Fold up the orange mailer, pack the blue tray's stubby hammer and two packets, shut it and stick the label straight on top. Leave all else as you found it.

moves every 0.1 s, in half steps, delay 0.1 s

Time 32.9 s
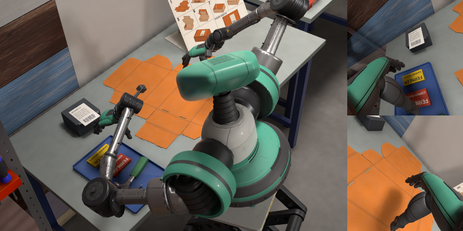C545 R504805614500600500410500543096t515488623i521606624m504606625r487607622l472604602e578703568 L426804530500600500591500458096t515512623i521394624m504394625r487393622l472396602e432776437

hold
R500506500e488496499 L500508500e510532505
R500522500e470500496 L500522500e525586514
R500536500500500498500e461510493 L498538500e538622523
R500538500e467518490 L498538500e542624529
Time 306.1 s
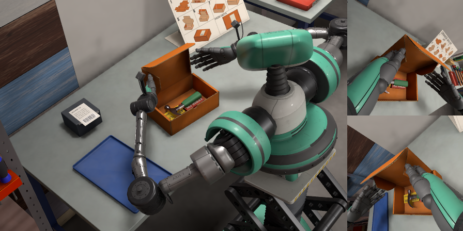C545 R508787598428522434446541573029t555604574i528642598m505652604r483645598l460623585e641763610 L476786572577522560563459434029t556396574i528358598m505348603r483358601l460377585e462784443

R470500506500492500500m500500499 L484500503500494500500m500501501 B490508484
R467498508500492500500m499500499 L480502501500494500500m500501501 B489509483
R467498508500492500500e463522517 L476502502500494500500i500500501 B488509481
R467500510500490502500i500500501m500499501 L476500502500494500500m500501501 B488510480
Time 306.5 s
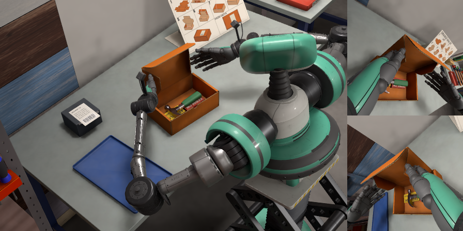C545 R508787598428523434446541573030t555604574i527643596m505653601r483645598l460623585e641769605 L476786571577522560563459434029t556396574i527358598m505347603r483358601l460377585e461783443

R465500511500490502500m500501500 L474500504498494500500i500501500 B488510480
R465500511500492500500i500499501 L476502504498492500500m500501501 B488510480
R465500511500492500500m500499502 L476502504500492500500i500501501m500500501 B488509480
R469500510498492500500 L478502502500494500500i500500499 B489509481
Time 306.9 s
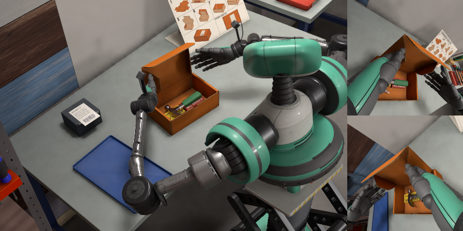C545 R508787598428523434446541573031t555604574i527644597m505654601r483645598l460623585e640773598 L476786572577522560563459434029t556396574i527358599m504348603r483358601l460377585e459783443

R473498510498492500500m500499501 L480502503500496498500i500499498e496490498 B490508483
R475498510500494500500m500499501 L482502503500496498500m500503503e496492500 B491507486
R478500508500496500500 L486502503498496500500i500499497m500500499e498496500 B492506488
R484500505500496500500 L490502503e500502502 B494505490
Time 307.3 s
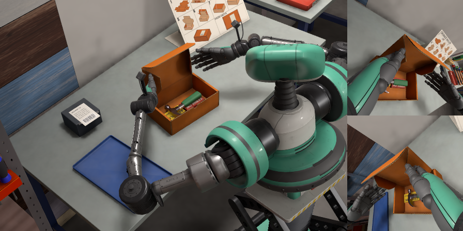C545 R508787598428522434446541573030t555604574i526643597m504654601r483645598l460623585e639777592 L476786572577522559563459434028t556396574i527358600m504348604r483358601l460377585e457781442

R488500503m500499501 L494500502500498500500i500498496 B496503493
Ri501500501m500498501 L498502502i501498495m500499499
Rm500498502 Li501497494
Ri501499501 Li501497494
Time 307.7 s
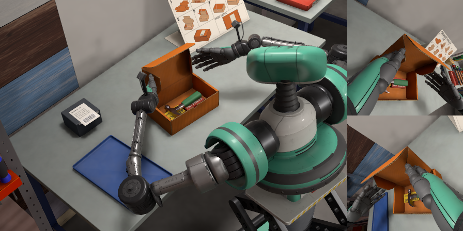C545 R509787598428523434446541573030t555604574i527644596m504653602r483645598l460623585e638778589 L477786572577522560563459434030t556396574i527356597m504347602r483358601l460377585e456781443

R498500500i501499500 Li500497495
Ri501500499 Li500500501
Ri500499500
Ri500499501 Li499503505
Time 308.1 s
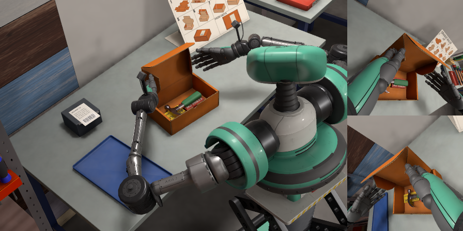C545 R508787598428523434446541573030t555604574i527644596m504653602r483645598l460623585e638778589 L477786572577522560563459434032t556396574i527354593m505346601r483358601l460377585e456781442

Ri500498502 Lm500501502
Ri500500501 Li500501501m500502502
Li500501502m500501501
Ri500499501 Li500501502m499500500
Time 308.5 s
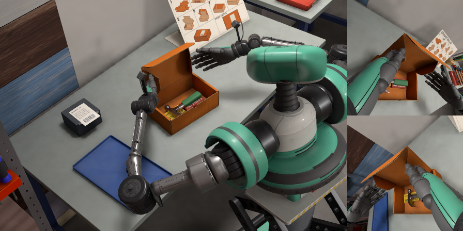C545 R508787598428523435446541573030t555604574i527643597m504653602r483645598l460623585e638778589 L476786572577522560563459434030t556396574i527356596m505346602r483358601l460377585e456781442

R504500504500500500500 L498498496500500500500m499502501
R523500514500502504500 L487498485504500500500i500501501m499502502
R540498527503504508500i499499501 L474496474506500500500
R543494541503504508500i500501500m500501499 L458492473506500502500m500501502
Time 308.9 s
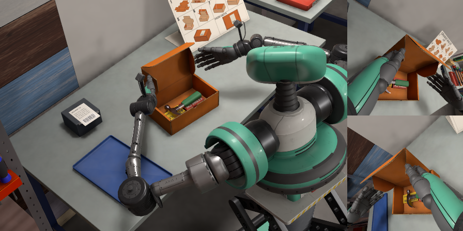C545 R511788600427522436447540574029t555604574i527642598m504652603r483645598l460623585e640778588 L474787570577522560563460434030t556396574i526357597m504347602r483358601l460377585e456781441

R534492550504502506500i500501499 L448492478506500506500m501500500
R520494549514498505500 L449494490509502513500m501499499
R507496542525494506500 L458496501510504521500
R498496534530492506500 L467494508512508527500
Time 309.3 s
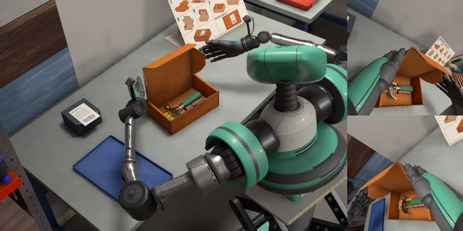C545 R518786610425523438445532577029t555604574i527643597m504653602r482645598l460623585e645778586 L464785566576523561565469431030t556396574i527357597m504347602r483358601l460377585e457779436

R494494532533492508500 L471494512512510531500
R494494530535492508500 L473496512512508533500
R494496529535492508500 L473496512513508535500
R494496529534490506500 L473496510512508533500
